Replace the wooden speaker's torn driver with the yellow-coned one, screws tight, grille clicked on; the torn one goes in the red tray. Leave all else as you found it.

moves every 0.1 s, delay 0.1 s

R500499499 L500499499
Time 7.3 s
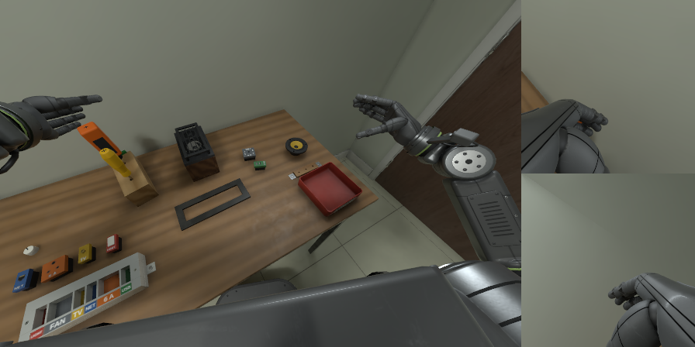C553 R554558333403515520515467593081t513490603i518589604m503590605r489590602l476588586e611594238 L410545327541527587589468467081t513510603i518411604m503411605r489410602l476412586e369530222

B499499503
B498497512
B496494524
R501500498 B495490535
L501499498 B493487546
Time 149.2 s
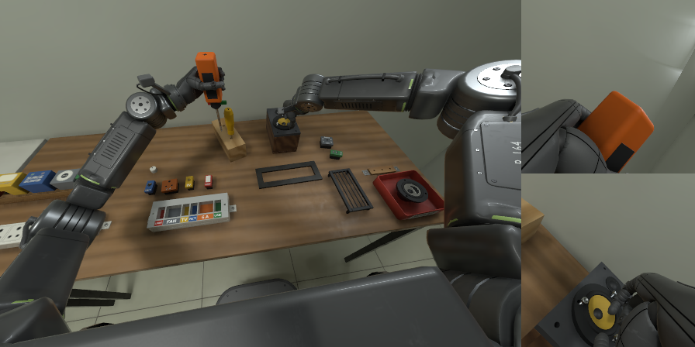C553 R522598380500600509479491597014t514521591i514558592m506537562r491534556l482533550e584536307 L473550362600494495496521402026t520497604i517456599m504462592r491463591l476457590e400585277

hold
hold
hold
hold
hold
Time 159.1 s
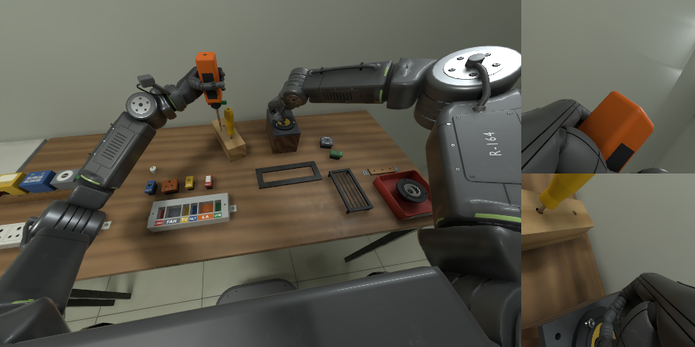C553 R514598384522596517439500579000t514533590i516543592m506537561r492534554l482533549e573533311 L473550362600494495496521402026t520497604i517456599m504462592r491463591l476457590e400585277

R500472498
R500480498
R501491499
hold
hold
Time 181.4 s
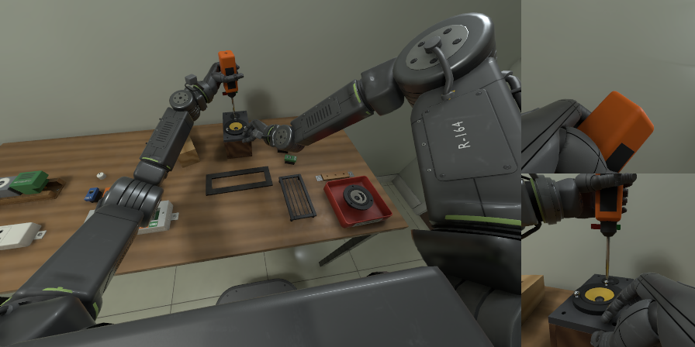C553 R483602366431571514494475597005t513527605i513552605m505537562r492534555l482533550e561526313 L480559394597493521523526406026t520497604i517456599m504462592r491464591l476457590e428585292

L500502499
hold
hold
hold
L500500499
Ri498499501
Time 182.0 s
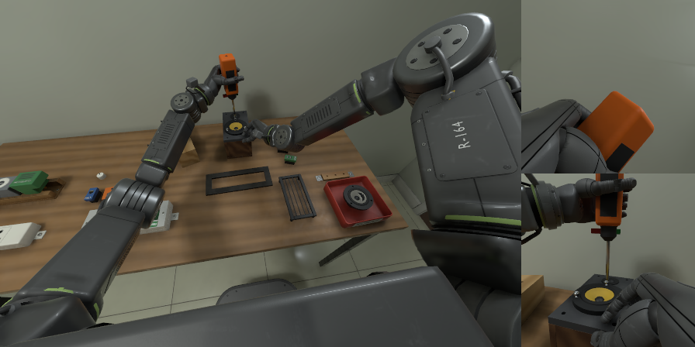C553 R483602366431571514494475597005t513527605i513552605m505537562r492534555l482533550e561526313 L480560394597493521523525406026t520497604i517456599m504462592r491464591l476457590e428585292

hold
L500500500
Ri498500500
Ri498501500 L500501500
hold
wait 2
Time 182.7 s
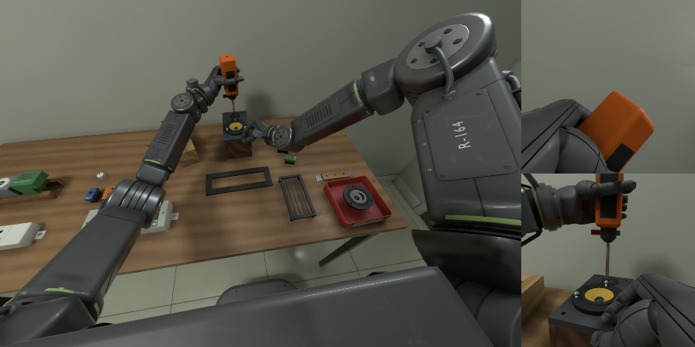C553 R483602366431571514494475597005t513527605i513551606m505537562r492534555l482533550e561526313 L480561394597493521523525406025t520497604i517456599m504462592r491464591l476457590e429585292

Ri498501500 L500501499
hold
hold
L499500500
Ri498502499
L500500500
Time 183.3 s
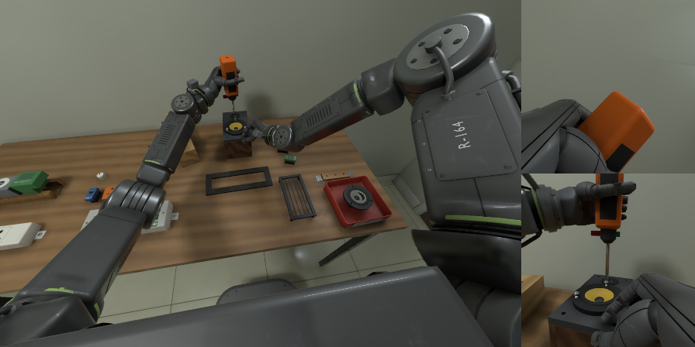C553 R483602366431571514494475597005t513527605i513551606m505537562r492534555l482533550e561526313 L480561394597493521523525406025t520497604i517456599m504462592r491464591l476457590e429586292

L500500499
Ri498501500 L500500499
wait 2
Ri498500501
hold
Ri498499501
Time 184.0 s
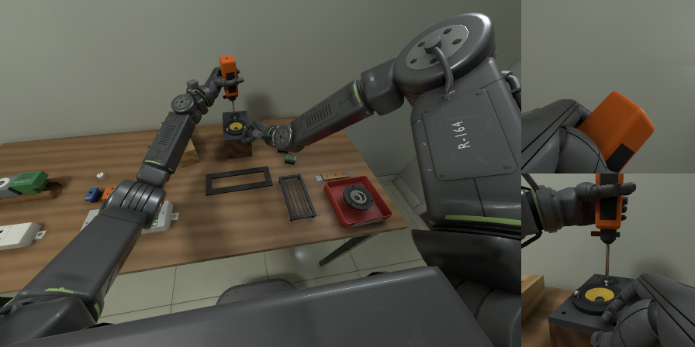C553 R483602366431571514494475597005t513527605i513552605m505537562r492534555l482533550e561526313 L480561394597493521523525406025t520497604i517456599m504462592r491464591l476457590e429586292

Ri498500500
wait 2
L500493500
L500486499
L500480499
L500480499
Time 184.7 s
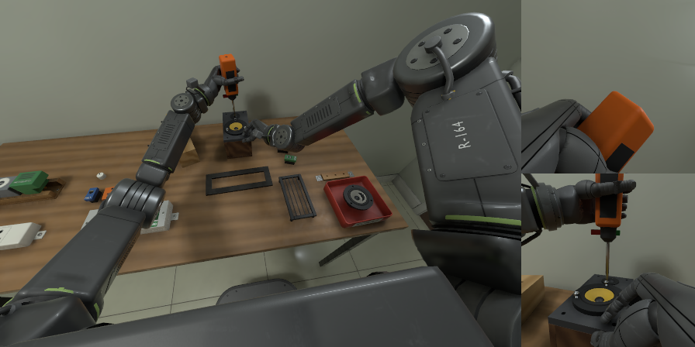C553 R483602366431571514494475597005t513527605i513551605m505537562r492534555l482533550e561526313 L479559394597493521523525406026t520497604i517456599m504462592r491464591l476457590e427584292

L500485500
hold
hold
L500499499
hold
hold
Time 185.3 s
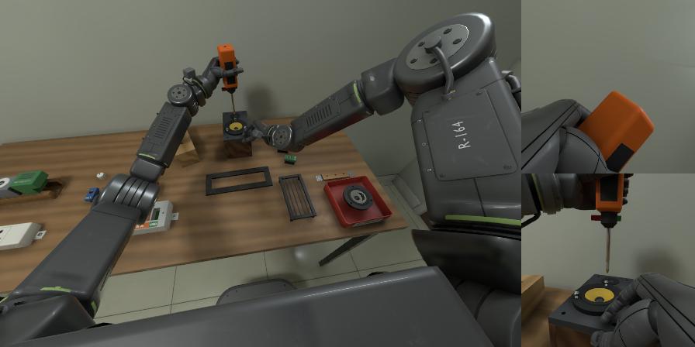C553 R483602366431571514494475597005t513527605i513552605m505537562r492534555l482533550e561526313 L480555394597493521523525406026t520497604i517456599m504462592r491464591l476457590e427582293

L500502499
L500504499
L500508499
L500510499
L500511499
L500510499
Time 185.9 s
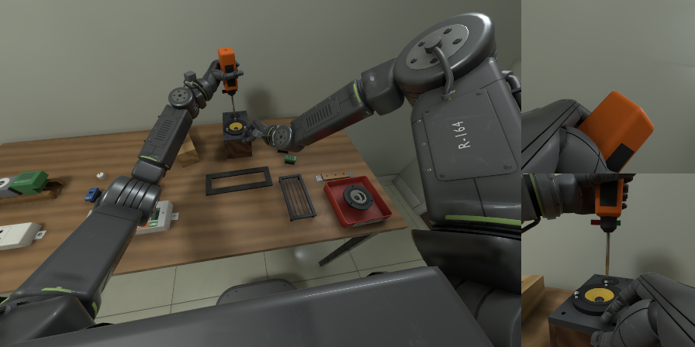C553 R483602366431571514494475597005t513527605i513552605m505537562r492534555l482533550e561526313 L480557394597493521523525406026t520497604i517456599m504462592r491464591l476457590e427584292

L500507499
L500504499
hold
hold
L500500500
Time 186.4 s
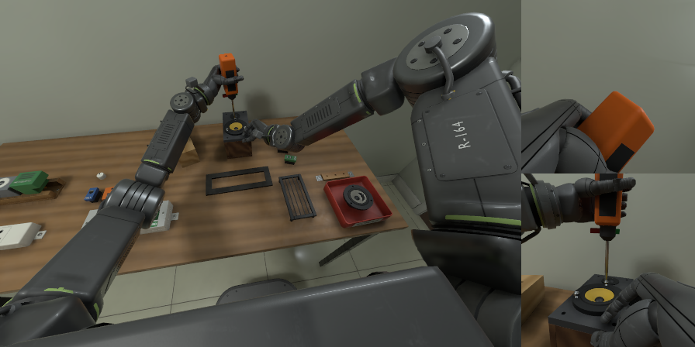C553 R483602366431571514494475597005t513527605i513552605m505537562r492534555l482533550e561526313 L479560394597493521523525406025t520497604i517456599m504462592r491464591l476457590e428586292

hold
L500500499
L500500499
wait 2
L501500500
L501501499
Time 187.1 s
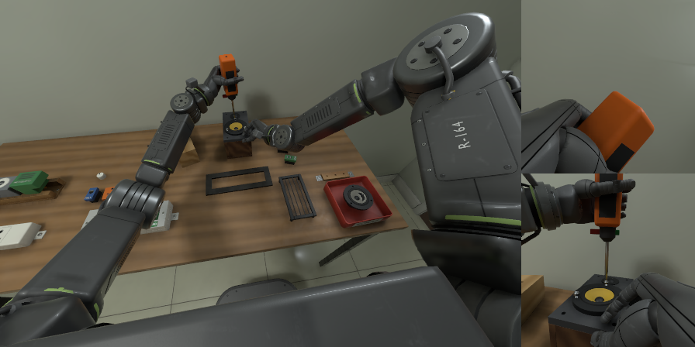C553 R483602366431571514494475597005t513527605i513552605m505537562r492534555l482533550e561526313 L479561394597493521523525406025t520497604i517456599m504462592r491464591l476457590e428586292

hold
hold
Ri498501501 L499500500
hold
L500500500
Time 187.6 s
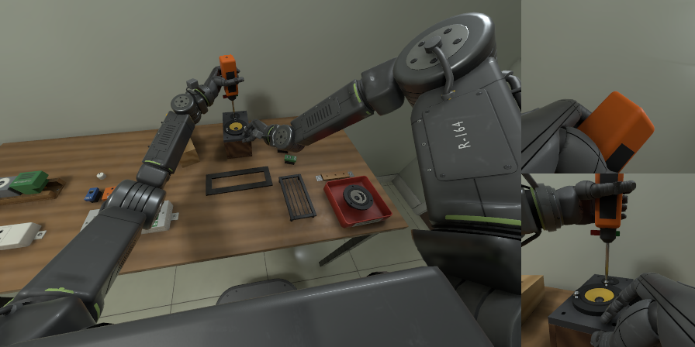C553 R483602366431571514494475597005t513527605i513551606m505537562r492534555l482533550e561526313 L480561394597493521522525406025t520497604i517456599m504462592r491464591l476457590e429586292

L500501500
Ri498502500
Ri498503500
hold
Ri498502500 L500500499
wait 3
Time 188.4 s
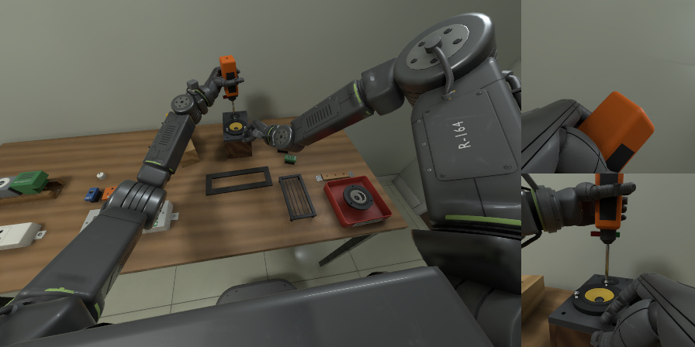C553 R483602366431571514494475597005t513527605i513552605m505537562r492534555l482533550e561526313 L480561394597493521523525406025t520497604i517456599m504462592r491464591l476457590e429586291

hold
Ri498502500
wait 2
L500493500e494493502
L500486500e492490503
Ri498501500 L500481499
L500480499
L500486499499500501500
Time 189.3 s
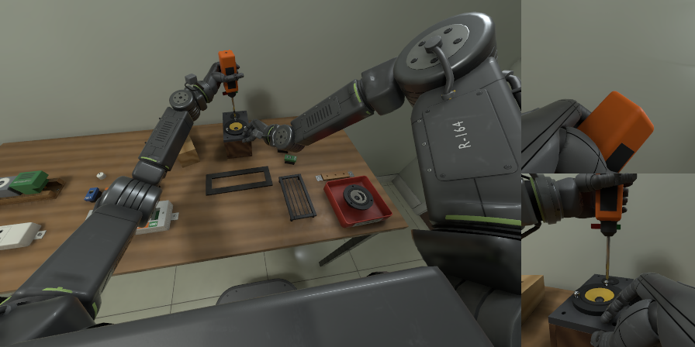C553 R483602366431571514494475597005t513527605i513552605m505537562r492534555l482533550e561526313 L480556394597493521523525406026t520497604i517456599m504462592r491464591l476457590e426583292

hold
L500497499
hold
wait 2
Ri498501501 L500500500498500499500
L500500499497500499500
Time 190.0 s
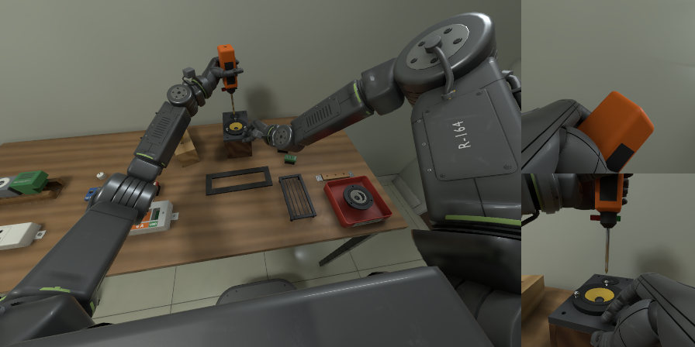C553 R483602366431571514494475597005t513527605i513552605m505537562r492534555l482533550e561526313 L480555394597493521522525406026t520497604i517456599m504462592r491464591l476457590e425582293

hold
hold
L500500500
hold
Ri498501500
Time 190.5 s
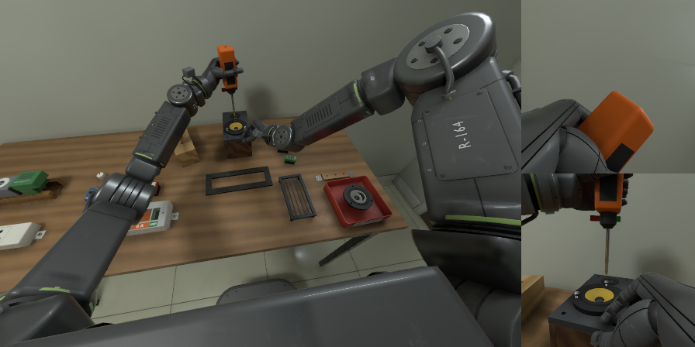C553 R483602366431571514494475597005t513527605i513552606m505537562r492534555l482533550e561526313 L480555394597493522523522405026t520497604i517456599m504462592r491464591l476457590e424582293

hold
L500500500
L500502500499500500500
L500505500
L500508499
L500510499
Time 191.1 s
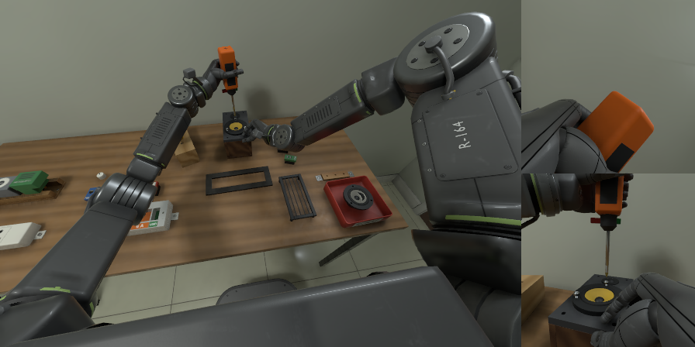C553 R483602366431571514494475597005t513527605i513552606m505537562r492534555l482533550e561526313 L480556394597493522523521405026t520497604i517456599m504462592r491464591l476457590e425582293

L500512499
L501510500
L501506500
Ri499501499
hold
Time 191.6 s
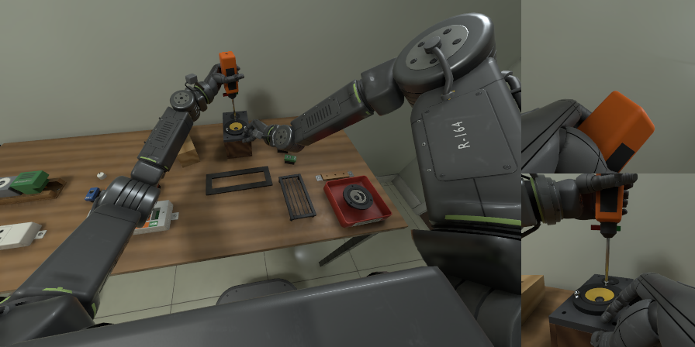C553 R483602366431571514494475597005t513527605i513553606m505537562r492534555l482533550e561526313 L480559394597493522523522405026t520497604i517456599m504462592r491464591l476457590e426584293

L499506501
Ri499499500
hold
Ri499498500
L499506500
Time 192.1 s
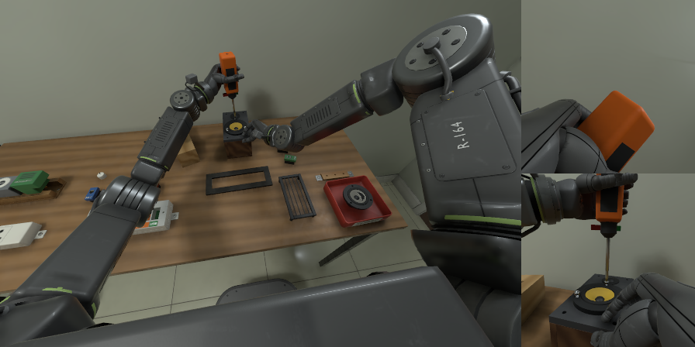C553 R483602366431571514494475597005t513527605i513553605m505537562r492534555l482533550e561526314 L480559395597493522523522405026t521497604i517456599m504462592r491464591l476457590e426584293

Ri499498500 L499506500
Ri499498500
hold
hold
Ri499497500 L500507500
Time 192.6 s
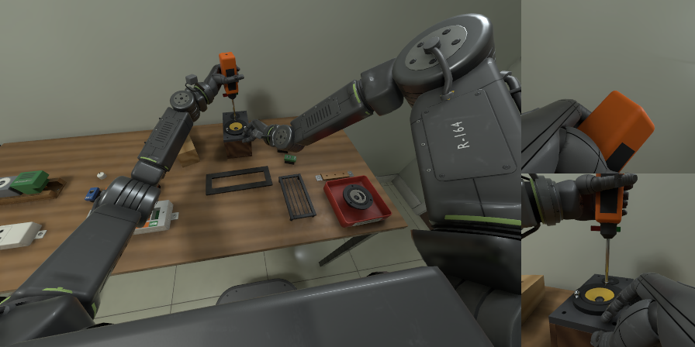C553 R483602366431571514494475597005t513527605i513552605m505537562r492534555l482533550e561526314 L480559395597493522523522405026t521497604i517456599m504462592r491464591l476457590e426584293

hold
hold
L499507501
hold
L499507501
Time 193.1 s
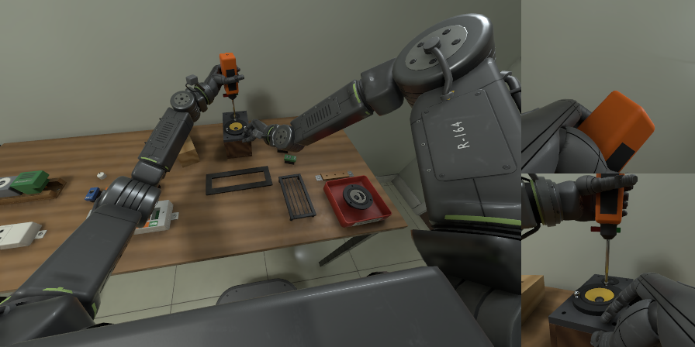C553 R483602367431571514494475597005t513527605i513552606m505537562r492534555l482533550e561526314 L480560395597493522523522405026t521497604i517456599m504462592r491464591l476457590e426584293

hold
Ri499497499 L499507500
L499507500
hold
Ri499497499
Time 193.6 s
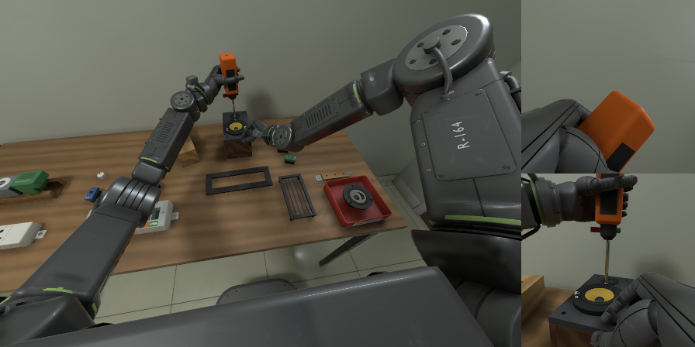C553 R483602367431571514494475597005t513527605i513552606m505537562r492534555l482533550e561526314 L480560395597493522523522405026t521497604i517456599m504462592r491464591l476457590e426584293

hold
hold
Ri499497499
hold
hold
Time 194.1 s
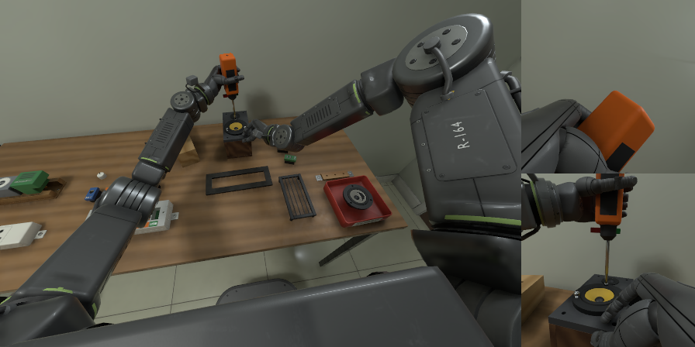C553 R483602367431571514494475597005t513527605i513552605m505537562r492534555l482533550e561526314 L480560395597493522523522405026t521497604i517456599m504462592r491464591l476457590e426584293

Ri499497499
hold
hold
hold
hold
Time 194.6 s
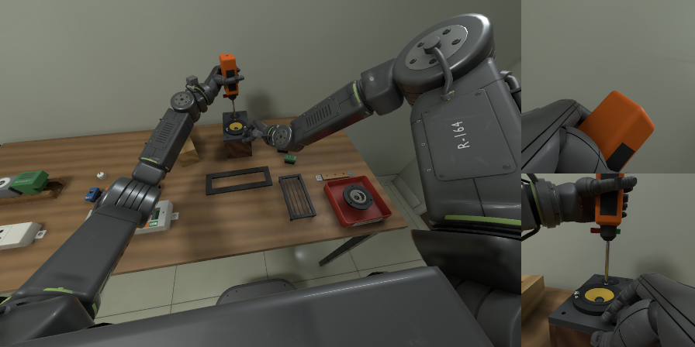C553 R483602367431571514494475597005t513527605i513552605m505537562r492534555l482533550e561526313 L480560395597493522523522405026t521497604i517456599m504462592r491464591l476457590e426584292

hold
hold
hold
hold
hold
hold
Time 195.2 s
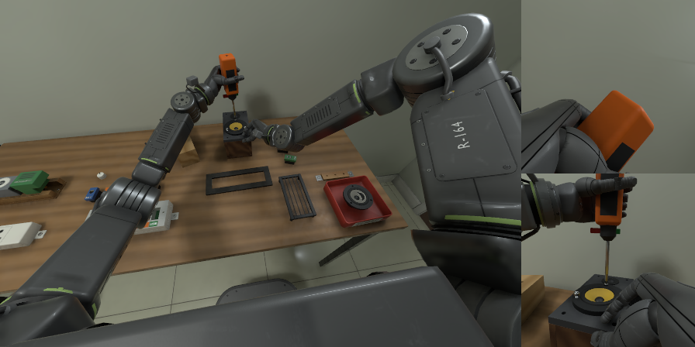C553 R483602366431571514494475597005t513527605i513552605m505537562r492534555l482533550e561526313 L480560395597493523524522405026t521497604i517456599m504462592r491464591l476457590e426584292

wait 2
L500503500
L500500500
L500498499
Ri499497499 L500494499
L501489499
L501484498
Ri499498500 L499481493
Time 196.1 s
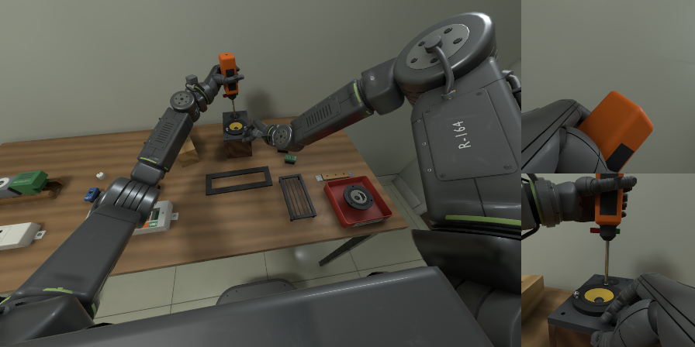C553 R483602366431571514494475597004t513527605i513550604m505537562r492534555l482533550e561525312 L480559394597493523524521405026t520497604i517456599m504462592r491464591l475457590e426583292

L496487487
Ri499498500 L492494482
L491498478
L490499475
L490500474
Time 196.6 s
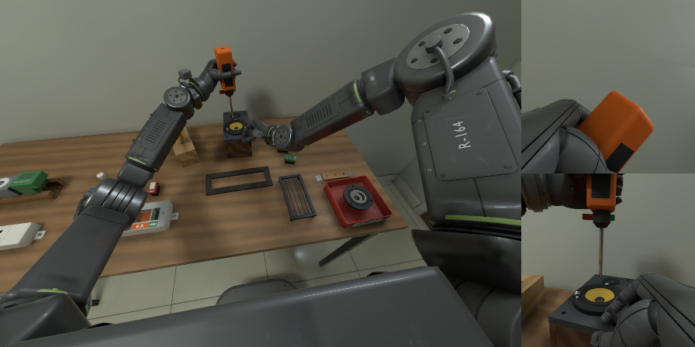C553 R483602366431571514494475597005t513527605i513551605m505537562r492534555l482533550e561525313 L477555388597493522523521405026t520497604i517456599m504462592r491464591l476457590e415584288

L490500474e471500484
L491500476e474498486
L494500483e482498490
Ri499498500 Le492500495
L500500496
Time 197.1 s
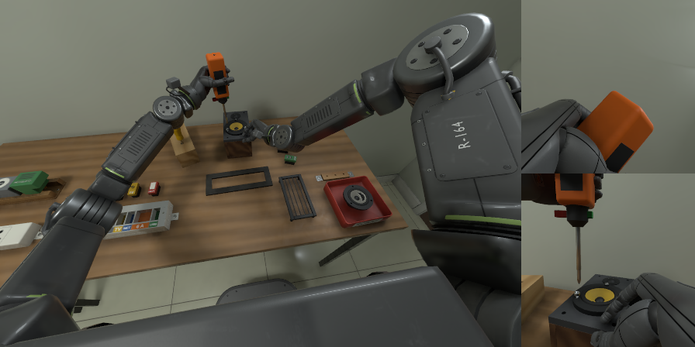C553 R483602366431571514494475597005t513527605i513551605m505537562r492534555l482533550e561526313 L474555379597493522523521405026t520497604i517456599m504462592r491464591l476457590e405584283

hold
hold
Ri499499499 L500499500
hold
hold
L501501500500501501500
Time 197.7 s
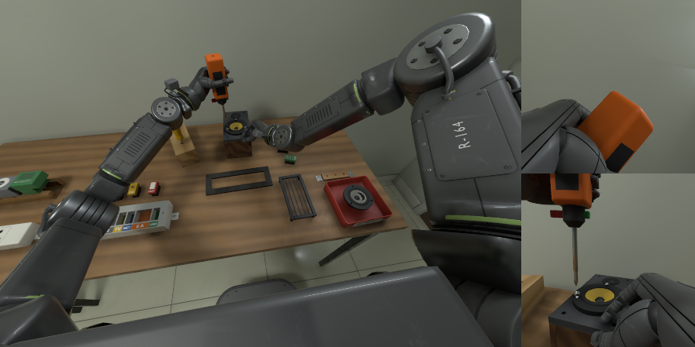C553 R483602366431571514494475597005t513527605i513551605m505537562r492534555l482533550e561526313 L474555379597493522523521405026t520497604i517456599m504462592r491464591l476457590e405584283

Ri499499500 L501503500
L501506500
L500509500
L500511500
L500511500
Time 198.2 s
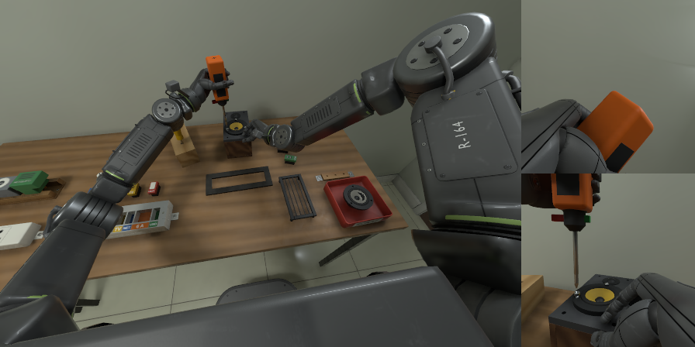C553 R483602366431571514494475597005t513527605i513551605m505537562r492534555l482533550e561526313 L474557379598493521522521405026t520497604i517456599m504462592r491464591l476457590e407587282

L500507500
Ri499499500 L500504500
L500504500
L500505500
hold
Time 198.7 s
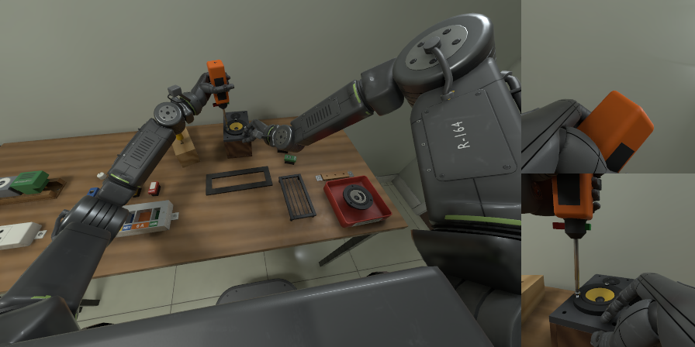C553 R483602366431571514494475597005t513527605i513552606m505537562r492534555l482533550e561526313 L474559379598493521522522405026t520497604i517456599m504462592r491464591l476457590e408588282

hold
hold
L500505500
hold
Ri499498499
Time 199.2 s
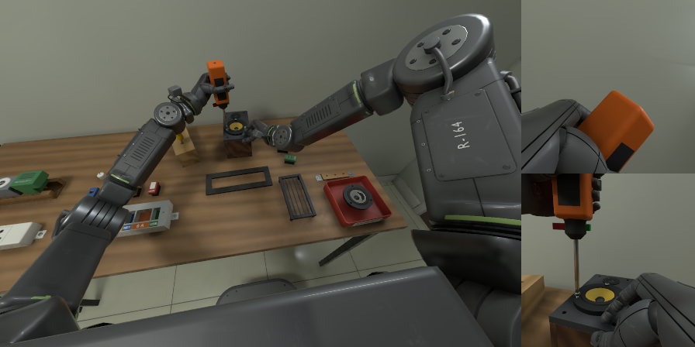C553 R483602366431571514494475597005t513527605i513552606m505537562r492534555l482533550e561526314 L474559380598493521522522405026t520497604i517456599m504462592r491464591l476457590e408588283

L500505500
hold
L500505500
L500506500
hold
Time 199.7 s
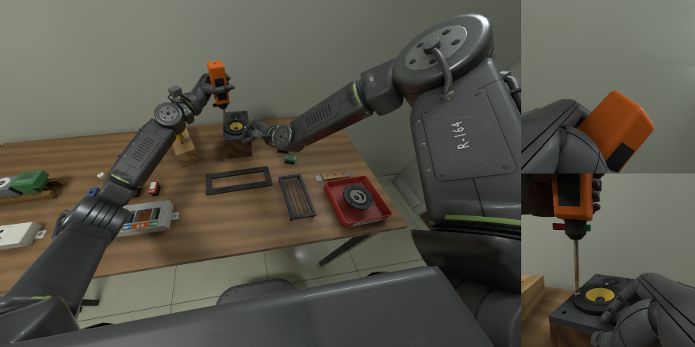C553 R483602367431571514494475597005t513527605i513552605m505537562r492534555l482533550e561526314 L474560380598494521522522405026t520497604i517456599m504462592r491464591l476457590e409588283

hold
Ri499497500
L500506500
hold
hold
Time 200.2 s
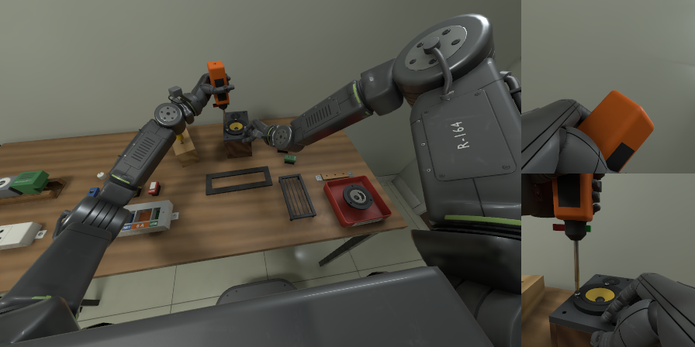C553 R483602367431571514494475597005t513527605i513552606m505537562r492534555l482533550e561526314 L474560380598494521522522405026t521497604i517456599m504462592r491464591l476457590e409589283

L500506500
hold
L500506500
Ri499497499
hold
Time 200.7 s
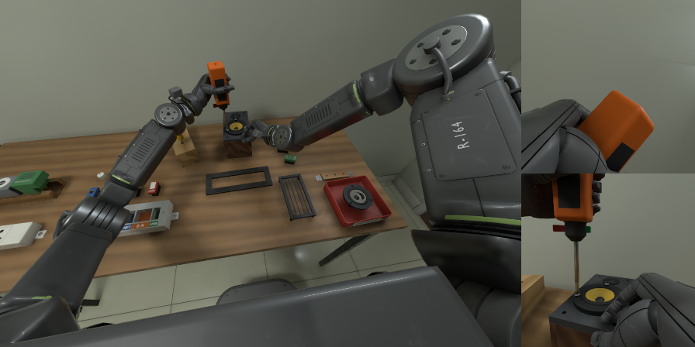C553 R483602367431571514494475597005t513527605i513552606m505537562r492534555l482533550e561526314 L474560380598494521522522405026t521497604i517456599m504462592r491464591l476457590e409589283

hold
hold
hold
hold
L500505500
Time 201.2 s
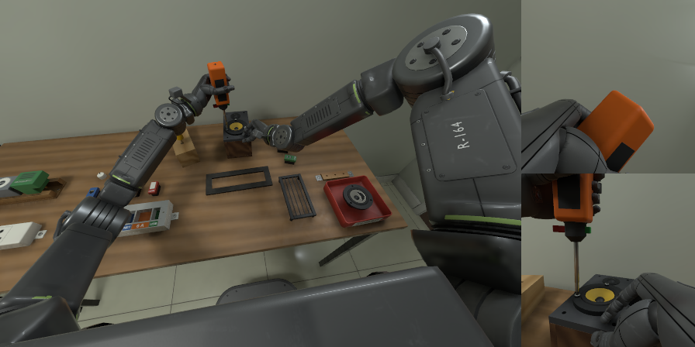C553 R483602367431571514494475597005t513527605i513552605m505537562r492534555l482533550e561526314 L474560380598494521522522405026t521497604i517456599m504462592r491464591l476457590e409589282

hold
hold
hold
hold
hold
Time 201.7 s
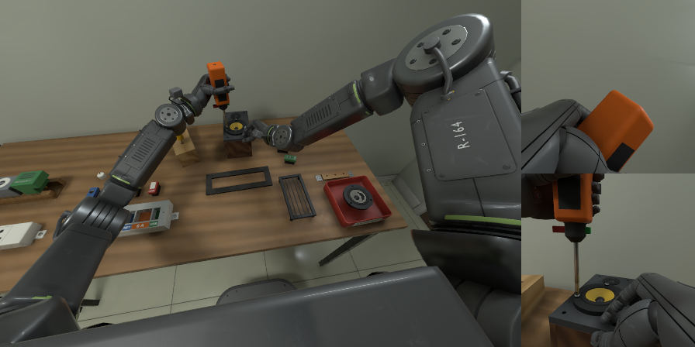C553 R483602367431571514494475597005t513527605i513552605m505537562r492534555l482533550e561526314 L474560380597494522523522405026t521497604i517455599m504462592r491464591l476457590e409589282

hold
hold
hold
L501502499
L501499499
L501495499
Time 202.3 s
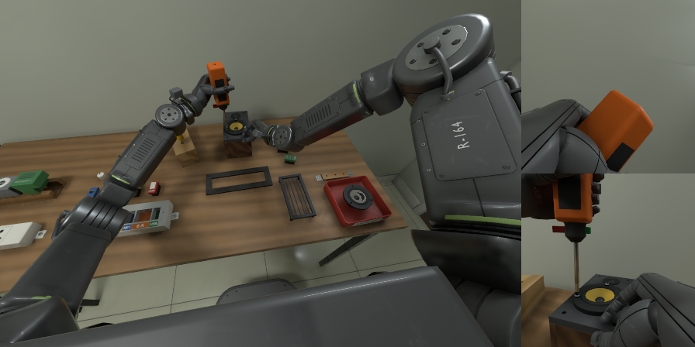C553 R483602367431571514494475597005t513527605i513551605m505537562r492534555l482533550e561526313 L474560380597494523523522405026t521497604i517455599m504462592r491464591l476457590e408588282

L501491499
Ri499498499 L501485498
L501479498
L500479497
Ri499500500
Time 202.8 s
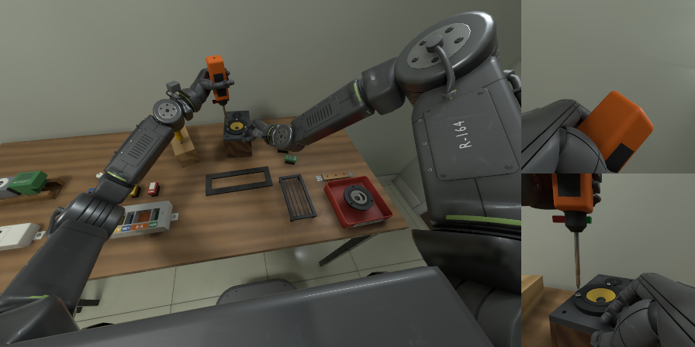C553 R483602366431571514494475597005t513527605i513552605m505537562r492534555l482533550e561525313 L474555379597493521522522405025t519497604i517456599m504462592r491464591l476457590e406585283

hold
L500499500500501501500
Ri499498500
Ri499498500
hold
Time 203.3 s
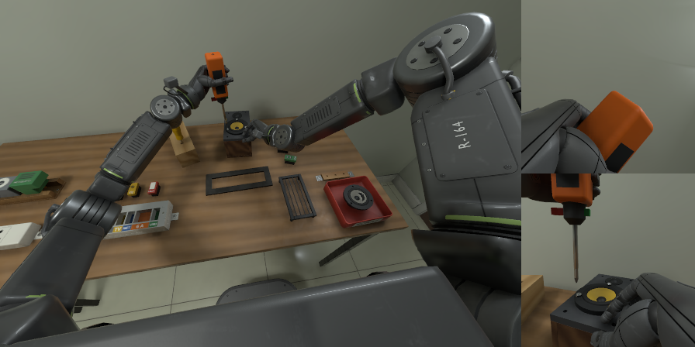C553 R483602366431571514494475597005t513527605i513552605m505537562r492534555l482533550e561526313 L474554379598493520521522405025t519497604i517456599m504462592r491464591l476457590e406584283

R500500498
R500491498499498499500 L500500500
R501482500499494499500
R504476502499488500500
R506479509500485500500i500501500
R507487521500486500500
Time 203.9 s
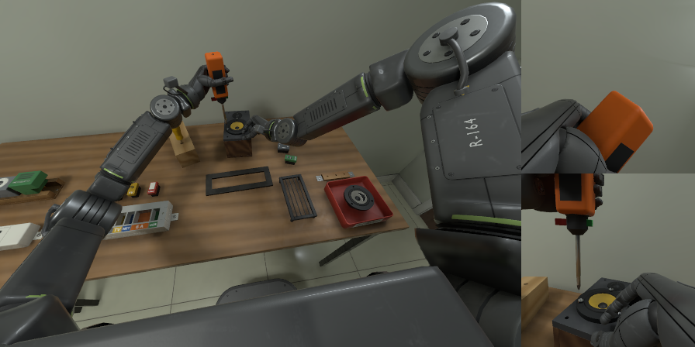C553 R484597366431572507485476596004t513527605i513550605m505537562r492534555l482533550e567524310 L474554379598493520521522405025t519497604i517456599m504462592r491464591l476457590e407584282

R506493532500488500500
R506496538500490500500
R506498539500493500500 L505499499
R506501537501496500500 L513499499
R503503534 L520498500
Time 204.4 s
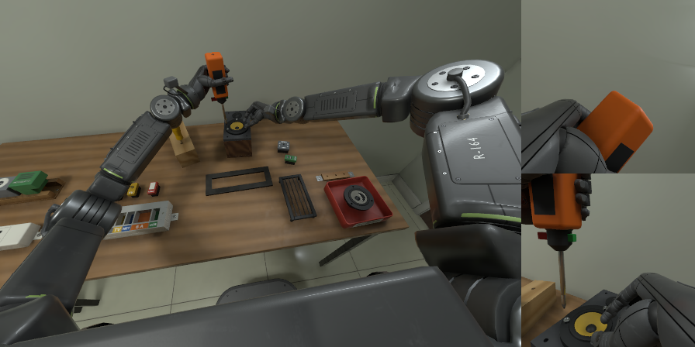C553 R485594379431572495469477592004t513527605i513551605m505537562r492534555l482533550e574544312 L475555379598493520521522405025t519497604i517456599m504462592r491464591l476457590e407584283

R501505532 L523499501
R499506531 L524499502
R498506530 L524499502
R498505523 L525498501
R499503513 L524499501
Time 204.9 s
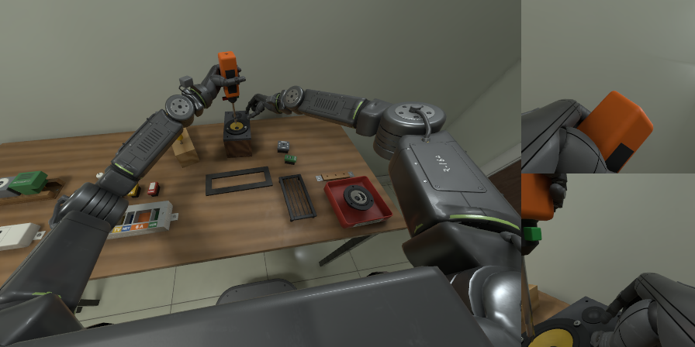C553 R486597394431572495468476592005t513527605i513551605m505537562r492534555l482533550e565558315 L484555380598493520521522405025t519497604i517456599m504462592r491464591l476457590e411581287

L520499500
L513499499
R499498498500500500500
hold
hold
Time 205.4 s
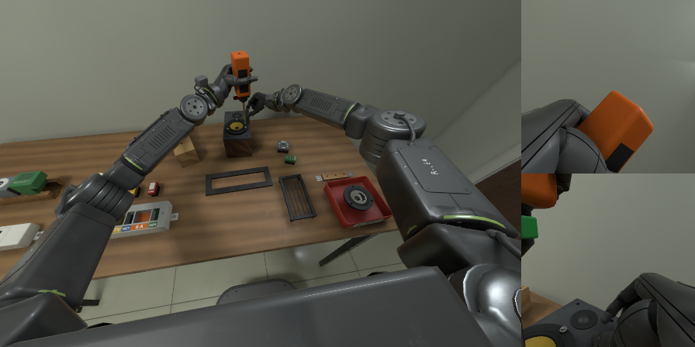C553 R485597396431572495469476592005t513527605i513551605m505537562r492534555l482533550e563559315 L491555381598493520521522405025t519497604i517456599m504462592r491464591l476457590e413579289

hold
R500499498
hold
L500498497
L500497496
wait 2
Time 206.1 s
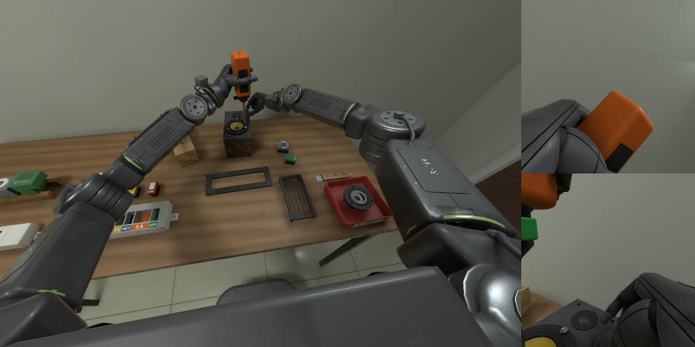C553 R485597396431572495469476592005t513527605i513551605m505537562r492534555l482533550e563559315 L491555381598493520521522405025t519497604i517456599m504462592r491464591l476457590e412578289

hold
hold
R500507498
R500514498
R500518498
R500516498
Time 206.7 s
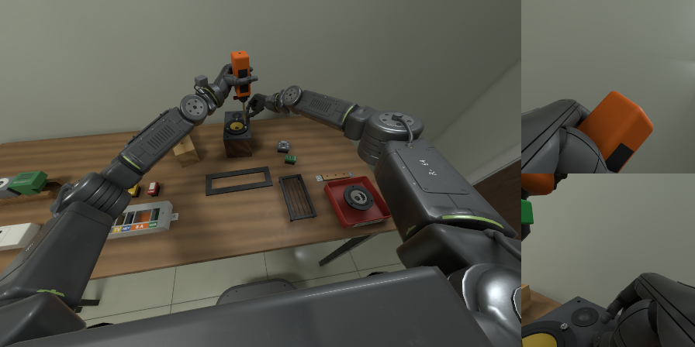C553 R485599396431572495469476592005t513527605i513551605m505537562r492534555l482533550e563561315 L491555380598493520521522405025t519497604i517456599m504462592r491464591l476457590e412578289

hold
R499509498t495496500 L500500499
Rt493493501 L499502500499499500500
Rt492491502 L499505500
Rt491490502 L500507500
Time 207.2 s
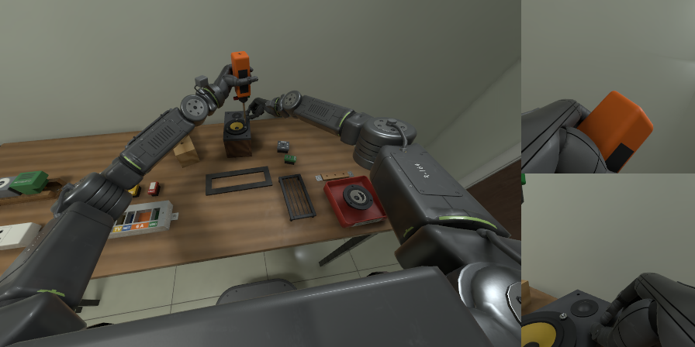C553 R485602397431572495469476592000t519532603i513551605m505537562r492534555l482533550e561564315 L490555381598493521522522405025t519497604i517456599m504462592r491464591l476457590e412578290

Rt493494502i500499500 L500510500
Rt494495502m500500499r500500499l500500499 L500511500
L499511500
Rt494496502m500500498 L500508500
Rt494496501r500500499
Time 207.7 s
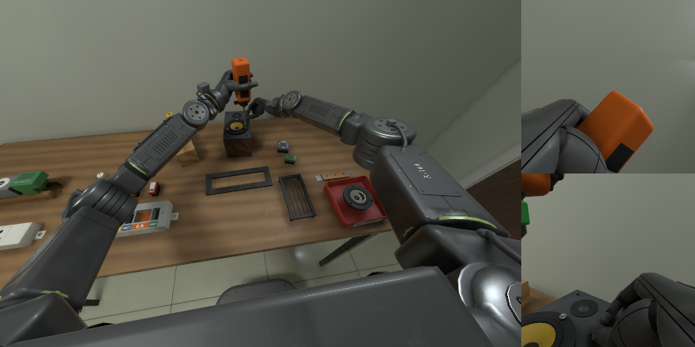C553 R485602397431572495469476592000t519533603i513551605m505537561r492534554l482533549e561564315 L490558381598493521522522405026t520497604i517456599m504462592r491464591l476457590e415583288

hold
L499506500
hold
hold
L500506500
